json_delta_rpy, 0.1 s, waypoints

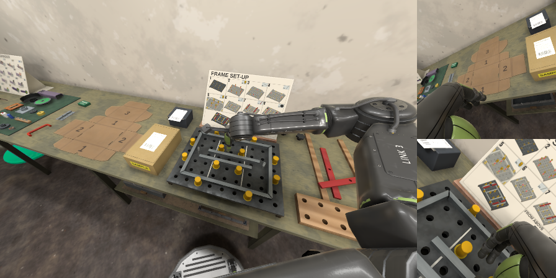R 491 -170 940, 1 -1 -100, 97 -24 1, 24, tips 15 27 124, 24 66 125, 6 67 125, -10 40 66, -21 39 60. L 302 432 1179, 0 0 -100, -100 0 0, 96, tips 15 12 123, 21 -106 124, 4 -106 125, -13 -107 122, -28 -104 102. Base. Head -10 45. Camera 101 -13 1390, 70 -12 -71, -18 -98 0

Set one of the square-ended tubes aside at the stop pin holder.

{"right": {"position": {"x": -3.3, "y": -10.8, "z": -2.3}, "rotation": {"roll": 0.0, "pitch": 0.4, "yaw": -5.0}, "grip": 0.24, "thumb": {"thumb_x": 0.1, "thumb_y": -0.1, "thumb_z": 0.0}, "index": {"index_x": 0.0, "index_y": -0.9, "index_z": 0.0}, "middle": {"middle_x": -0.1, "middle_y": -0.7, "middle_z": 0.2}, "ring": {"ring_x": 0.0, "ring_y": 0.0, "ring_z": -0.1}, "little": {"little_x": 0.1, "little_y": 0.1, "little_z": -0.6}}, "left": {"position": {"x": -0.3, "y": 0.3, "z": -0.1}, "rotation": {"roll": -0.1, "pitch": 0.1, "yaw": 0.1}}, "head": {"pan": 0.1, "tilt": 0.0}}
